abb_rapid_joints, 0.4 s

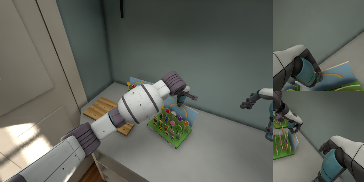R joints 16 90 9 133 67 -67 48, 546 -391 323, 0 0 -100, 100 0 0, 119, tips 21 -14 152, 30 130 154, 6 130 155. L joints 71 10 -54 93 26 -77 31, 763 -176 176, 9 -6 -99, -87 48 -11, 0, tips 21 -48 152, 25 -66 155, 9 -56 78. Torso joints 502. Base. Head 7 37. Camera 187 11 685, 79 10 -61, 13 -99 0
T_ROB_R: MoveAbsJ [15.5,90.3,9.4,133.4,66.9,-67.3,48.3], vmax, fine, tool0;
T_ROB_R: g_MoveTo 119.0;
T_ROB_R: Set_thumb [21.3,-13.5,151.9];
T_ROB_R: Set_index [30.0,129.6,153.6];
T_ROB_R: Set_middle [5.7,130.2,154.5];
T_ROB_L: MoveAbsJ [70.6,9.5,-53.8,93.4,26.3,-76.6,31.1], vmax, fine, tool0;
T_ROB_L: g_MoveTo 0.0;
T_ROB_L: Set_thumb [21.4,-48.5,152.4];
T_ROB_L: Set_index [24.9,-65.7,154.7];
T_ROB_L: Set_middle [8.7,-55.6,78.1];
Set_torso [502.5];
Set_base [0.0,0.0,0.0];
Set_head [7.3,37.4];

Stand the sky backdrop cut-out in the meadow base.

T_ROB_R: MoveAbsJ [15.5,90.3,9.4,133.5,66.9,-67.2,48.3], vmax, fine, tool0;
T_ROB_L: MoveAbsJ [70.4,9.4,-53.9,93.1,26.2,-76.6,31.1], vmax, fine, tool0;
T_ROB_L: Set_thumb [24.2,-63.6,146.8];
T_ROB_L: Set_index [27.5,-50.9,148.9];
T_ROB_L: Set_middle [8.7,-55.6,78.0];
